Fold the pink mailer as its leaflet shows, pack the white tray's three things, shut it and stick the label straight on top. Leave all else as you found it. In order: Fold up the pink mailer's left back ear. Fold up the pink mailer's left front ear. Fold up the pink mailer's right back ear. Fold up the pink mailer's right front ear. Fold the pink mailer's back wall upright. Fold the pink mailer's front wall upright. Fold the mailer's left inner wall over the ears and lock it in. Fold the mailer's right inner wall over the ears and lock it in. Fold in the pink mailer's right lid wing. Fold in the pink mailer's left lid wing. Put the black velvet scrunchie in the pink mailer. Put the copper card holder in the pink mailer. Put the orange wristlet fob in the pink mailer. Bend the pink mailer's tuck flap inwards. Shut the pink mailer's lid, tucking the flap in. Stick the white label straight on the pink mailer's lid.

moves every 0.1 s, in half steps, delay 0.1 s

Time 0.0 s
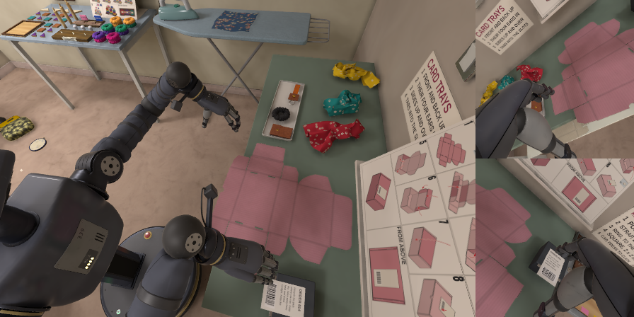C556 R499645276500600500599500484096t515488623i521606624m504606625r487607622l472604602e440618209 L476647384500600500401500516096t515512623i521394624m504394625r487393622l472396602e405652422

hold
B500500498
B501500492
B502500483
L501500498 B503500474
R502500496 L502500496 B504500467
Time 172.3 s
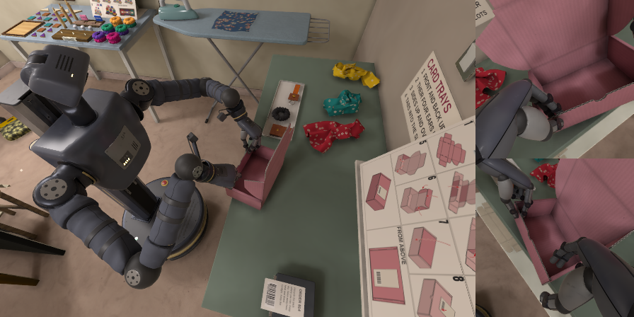C556 R478672345483597518597513522051t515514624i523579625m506580625r490540566l479539560e427664272 L501686386489596473409501542000t515460624i524448626m506447625r490460560l479461555e451674476

R509500493 L467500460500488500500e517500475
R509500493501498498500 L467500460499486502500r500499498l500499498e517506470
R509500493 L468500463499486502500
R509502493 L468500463500488500500
R509502493501500498500 L468500463502488501500r500499499l500499499
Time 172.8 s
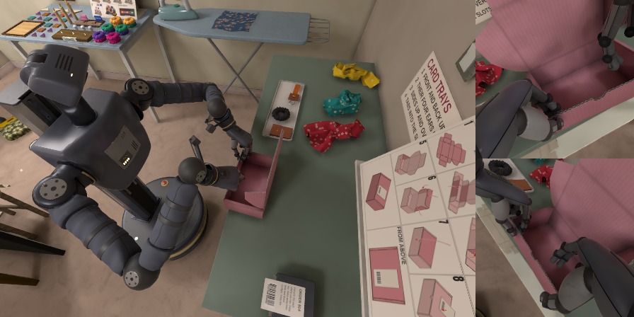C556 R481672343484597519596512524051t515514624i523579625m506580625r490540566l479539560e426664271 L492686376492595471405501530000t515460624i523448626m506448625r490459558l479460552e455676469

R507500494501498498500 L469498464502488501500
R504500495 L481500477500492500500
L494500493r499499499l500499499
L499500502
hold
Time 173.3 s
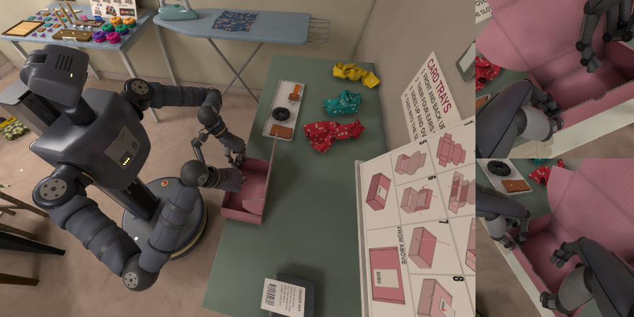C556 R482672342484597519596511525051t515514624i523579625m506580625r490540566l479539560e426665271 L487686370494596471403501523000t515460624i523448626m506448625r490458556l478458551e459678461

hold
hold
R498498499 L498500499
R496496500 L496500500
hold
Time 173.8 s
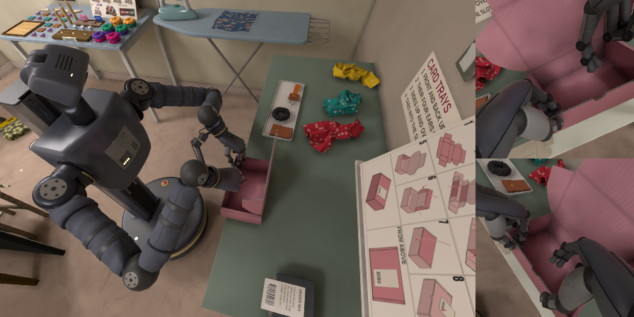C556 R482672342484597519596511525051t515514624i523579625m506580625r490540566l479539560e426665271 L487686370494596471403501523000t515460624i523448626m506448625r490458556l478458551e459678461

L498498499
hold
hold
R533514498495494511500 Lt502486495i499507497m500505497r500499500
R562530497492488520500 Lt500498500i500501500m500501500r500499500
R559552498492490519500 Lt500501500i500499500m500499500r500501500
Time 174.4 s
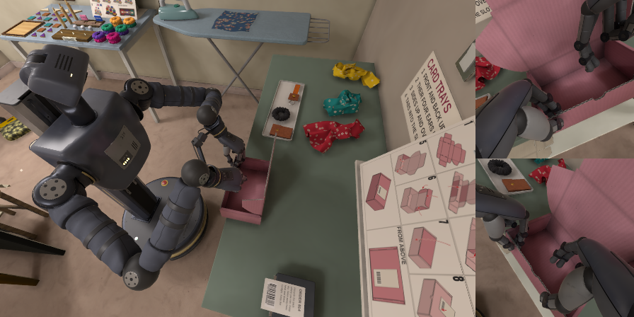C556 R484673342481597517595514526051t515514624i523579625m506580625r490540566l479539560e427664273 L486685369494596471403501523000t515460624i523447626m506447625r490458556l478458551e459678461

R540570497495494511500 Lr500501500
R521580496 Lt500501499i499499499m500498499
R508578497 Lt500499500i499500500m500501500
R503558499 Lt500506500i500491500m500493500r500500501l500501501
R502536501 L501496503t500505500i500493500m500495500r500502502
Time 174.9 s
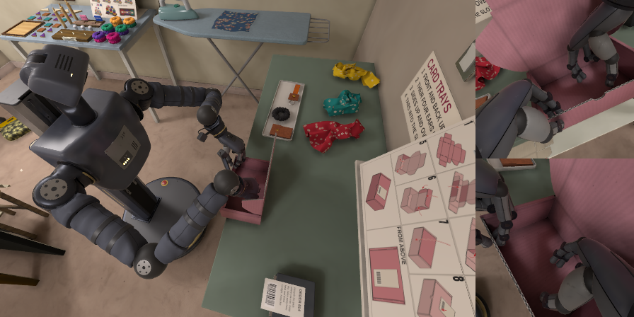C556 R494691341471595512592525531051t515514624i523579625m506580625r490540566l479539560e429669278 L486686369494596471403501523002t515463624i523446626m506445625r490458556l478458551e459678461

R500526500 L501478507t500508500i501491500m500491501r500501506l501502505
R498526499 L502460512t500505500m500494501r500501505l501502504
R496524498 L507452516500504500500l501501506
Rm500505503 L514452519499508502500t500499500i500501500m500501500r500500502
Ri500501501m500506504 L529464529497520503500r500500502l500500503
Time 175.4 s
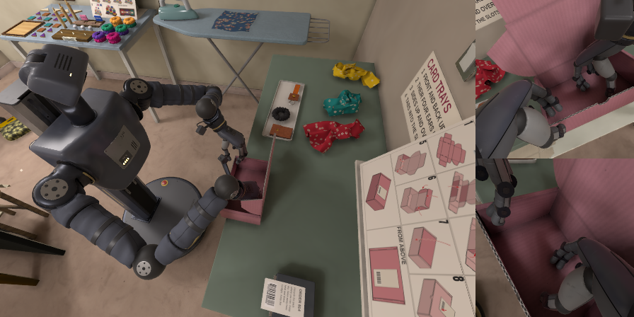C556 R495696342473596513593522531048t515514624i523578625m507575623r490540566l479539560e428672278 L487678372494596471403501524020t515471624i524435626m506436626r490460562l478461556e460674461

Rm500507504 L542474539493530501500t500496500i500504500m500503500r500500504l500500502
Rm499509504 L547478543491534501500t501494499i500504499m500503499r500500502
Ri500502500 L548480541492536499500t500497500i500504500m500503500r500500502
Rm499510504 L549482538494536500500t500497499i500503499m500502499
Ri501502500m500511504 L550484536493536501500t501491497i499505498m500505498r500499498l501500498
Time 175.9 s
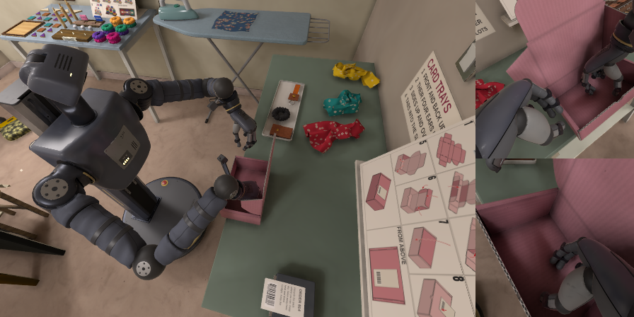C556 R495696342474596513593521531048t515514624i523578625m506575623r490540566l479539560e428672278 L496670382485594469413502549011t515466624i524440625m506440625r490460565l478461560e457670471

Rm500512504 L553486535491536501500t500499500i500501500m500501500r500499500l501500500
Ri501502500m500513504 L554488531492534499500t501494498i499504499m500504499r500500499l500500499
Rm500514505 L557488525494534500500t501488496i499507498m500506498r500500497l500500497
Rm499515505 L563490521493534501500t500501501i500499500m500500501r500500501l500500501
L577494512492524510500t500498500i500501500m500501500r500500499l501500500
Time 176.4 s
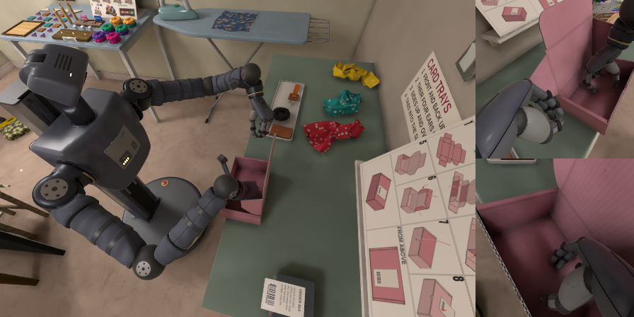C556 R495696342474596513593521531049t515514624i524580625m506576624r490540566l479539560e428672278 L510665391474591469434506575000t516457621i523446624m506445623r490460564l479461558e459668468

Ri499499500m499516505 L590496502492510519500t499508503i501496502m500495502r500500502l500500502
Rm500517505 L587500488495494524500i501497501r500500502
L576504477496482524500r500500502
Rm500519504 L557508467496476524500
Rm500519504 L539508458496474524500
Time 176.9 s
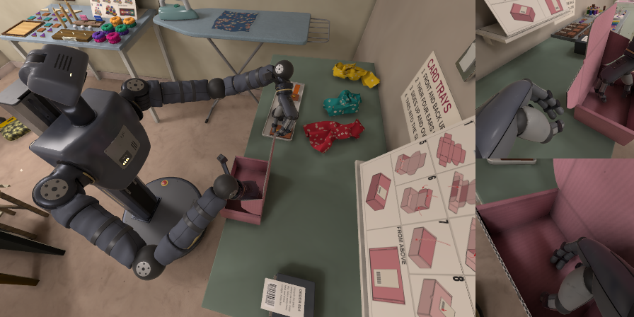C556 R494695342474596513593521531049t515514624i523580625m506576625r490540566l479539560e428672278 L530663391457583464437502578007t515464624i524442625m506442625r490460566l478461559e470658450

Rm500520504 L509506452497474518500
L476506453497476514500
Rm500521504 L452506480497474507500
L439506505499470502500e459554585
Rm499522503 L435506506497468497500
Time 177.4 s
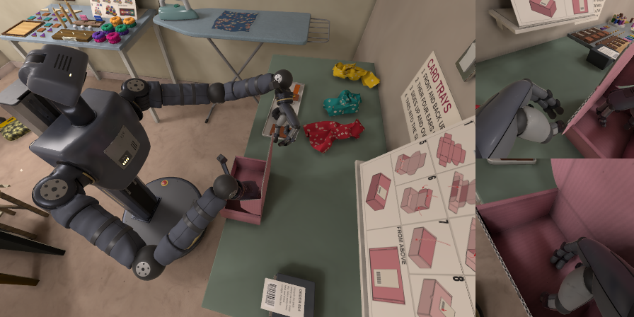C556 R494695341474596513593521531049t515514624i523580625m506576625r490540566l479539560e428672278 L528664380456574450421494561007t515464624i524442625m506441625r490460566l478461559e468664450

L435506491495468491500t501502500
Rm500523503 L446500474496468488500t502504501
L458496461497470486500
R499526497m500523503 L475492451502470486500t503505501
Rm500524503 L488490441504472484500t501502500
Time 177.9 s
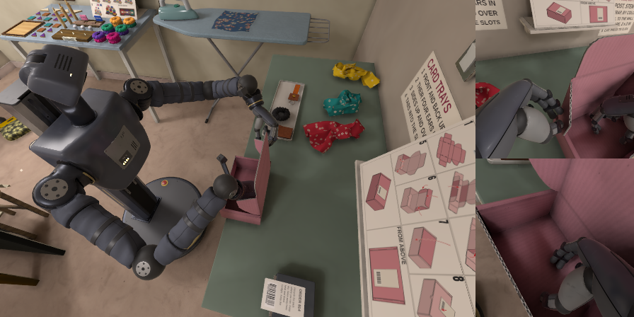C556 R494695342474596513593521531050t515514624i523580625m506577625r490540566l479539560e428672278 L513664376481576438406504534008t514464624i524442625m506441625r490460566l478461559e458673467

L506490433509476484500t500499500
L524496430512478487500i501498501
L539502432514480493500
L547506439512484496500i501497501
L537506461509492499500i500498501
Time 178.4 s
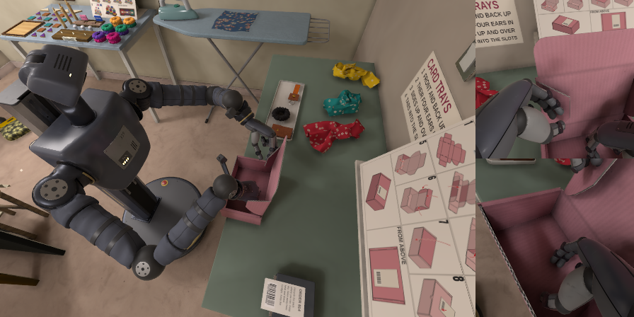C556 R494695341474596513593521531052t515514624i523580625m506581625r490540566l479539560e428672278 L516662360505582443402514512008t516465624i524442625m506442625r490460566l478461559e465671454

Rm501518503 L518506488t499501500i500498500m501497501
Rm501516503 L493504517497504501500i499499500m501496501
Rm501515503 L477502536493508501500t500502500i500499500m501494501
Rm500514504 L468500545491510501500t500502500i500499500m500494501
Rm500513504 L470500546492512503500
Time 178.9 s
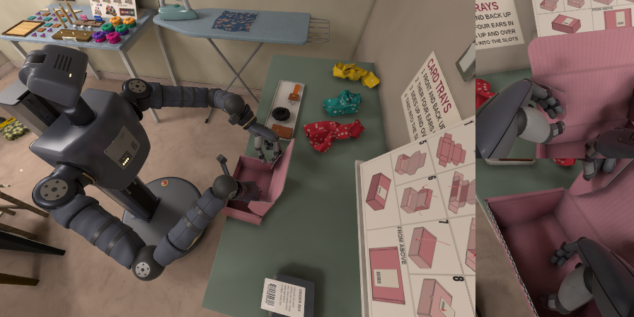C556 R495695341475596513593520530053t515514624i523580625m507584625r490540566l479539560e428672278 L517663359506582444402514511011t515466625i524440626m507440625r490460566l478461559e465671452

Rm500512504 L481506551493514506500i500498500m499500500
Rm500511504 L495510554494516508500
L512510555495520511500m500502500e478492549
Rm500510504 L525508549498520510500
L520504530500512506500
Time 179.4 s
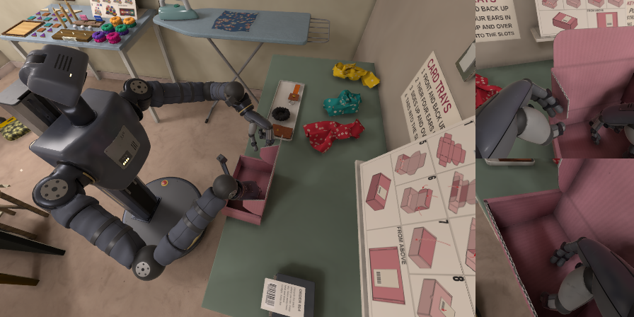C556 R495695341475596513593520530053t515514624i523580625m506582625r490540566l479539560e428672278 L512663373493579439404510524014t515467624i524439626m506438626r490460566l478461559e458673467

Rm501510504
Rm501510504
Rm500509504
L504504500
Rm500508503
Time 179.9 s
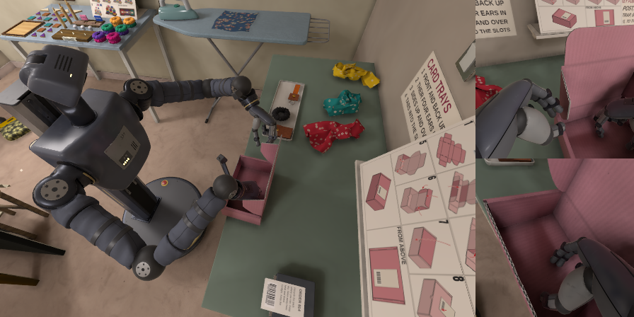C556 R495695341476596513593520530052t515514624i523580625m507582626r490540566l479539560e428672278 L514663377488578439405508529014t515467624i524438626m506439626r490460566l478461559e457672469

R495524502498506506500 L511498520502500501500
R496512505497516497500m500508503 L522486557506502500500
R500500506494524489500e496498494 L528488585512502496500
R506492507493528484500m500507502 L529504592520504493500
R512490507492528482500m500503501 L527518591526504494500
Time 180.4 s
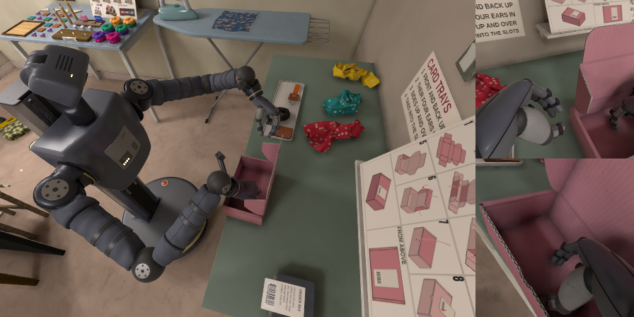C556 R496694342485598512598513517055t515514624i523580625m506587629r490540566l479539560e427672277 L519662391488583445405507531014t515467624i524438626m506439626r490460566l478461559e455668474

R516494509489524478500m500494498 L526520590526504494500
R520500510488522476500m500492497 L524522590526506494500
R521502511488524476500m500493497 L525524592527506492500
R521504511488524476500 L527524591527504492500
R521504511488522476500 L526524590529504492500
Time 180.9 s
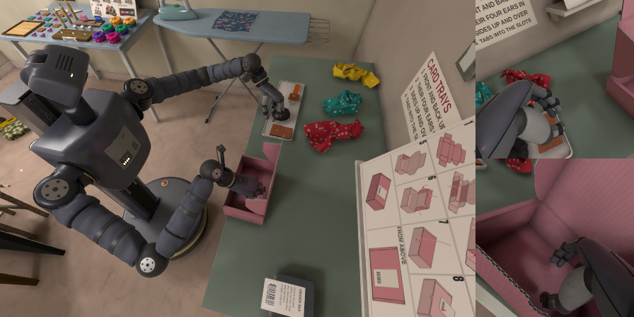C556 R502694344509600503599492493051t515514624i523580625m506580626r490540566l479539560e429673280 L526668417492594468407505537014t515467624i524438626m506439626r490460566l478461559e451663482

R526502504491516481500 L526524590529504492500
R533502498496508490500 L526524590527504492500
R545500490 L526524589527504492500
R560500486e514482512 L524524588526504494500
R561500484 L519518569521504496500
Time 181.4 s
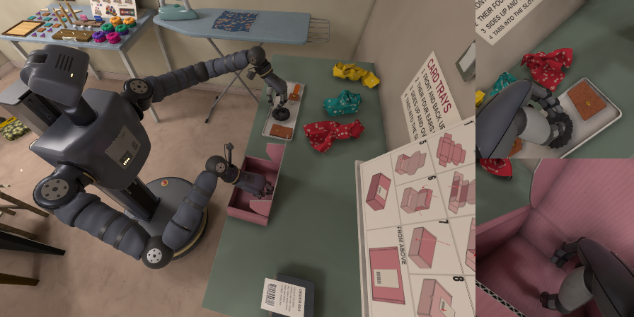C556 R512694344520598497597480484051t515514624i523580625m506579625r490540566l479539560e432673285 L533675443498600494409501542014t515467624i524438626m506439626r490460566l478461559e447660486

R551500486 L509508532
R519482495 L501500507
R477450504 L498498499501500498500
R455424510
R460414507 L498500499
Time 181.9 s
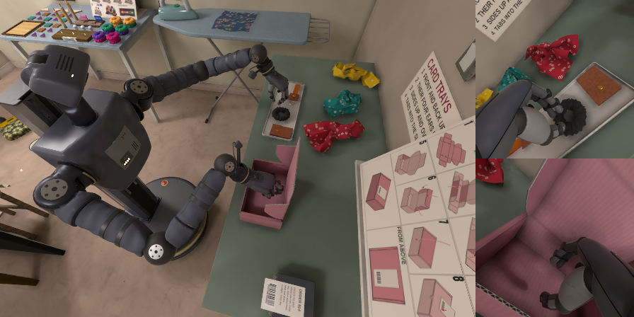C556 R517687343520598497597480484051t515514624i523580625m506579625r490540566l479539560e434668287 L535677450500600501410499543014t515467624i524438626m506439626r490460566l478461559e446659487

R466414493t500503500i500499500m500498500e504458484
R462424471502498501500t501510500i500495500m500495499r500500498l500501498e491466464
R457440448506496500500t500500501i500499500m500499500r500501500l500501500e477476445
R453456429508494501500t500506499i500496499m500496499r500500499l500500499e463492433
R453464420508492501500t500501500i500497500m500498500r500500501l500500501
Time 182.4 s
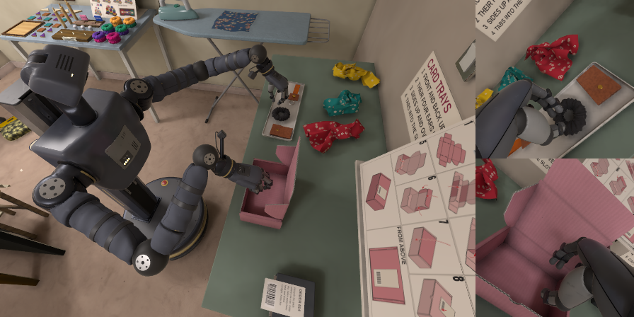C556 R506667335521598500597480486044t515518625i523577625m506576625r490540565l479540559e433660279 L535677450500600501410499543014t515467624i524438626m506439626r490460566l478461559e446659488

R453468420507492503500t500507499m500497500r500499500
R455468421507492503500t500501501m500498501r500500501l500500501
R455468421508492501500t500503500i500498500m500498500
R454468418508494501500t500509498i500494499m500495499r500501498l500500498
R454468418508494501500t500501500i500499500m500499500r499500500l500499500
